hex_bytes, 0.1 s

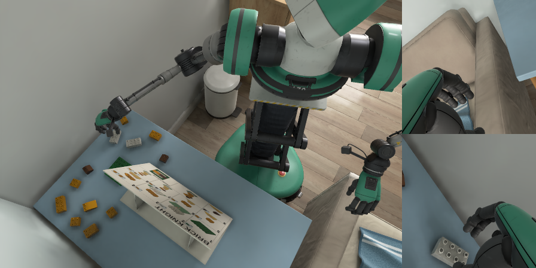R -435 994 538, -1 100 0, -99 -1 17, 46, tips 15 16 124, 23 77 125, 6 77 125, -10 41 66, -22 39 60. L 495 968 222, -6 99 -15, 28 17 94, 46, tips 15 -17 124, 21 -77 125, 4 -78 125, -12 -78 122, -27 -80 109. Base. Camera 1782, -4 89 46, 100 4 0

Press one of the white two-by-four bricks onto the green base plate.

80080080080080080084180080080080080080080080080080080080080080080080080080080080080085C800800800800800800800800800800800800800800800800800800
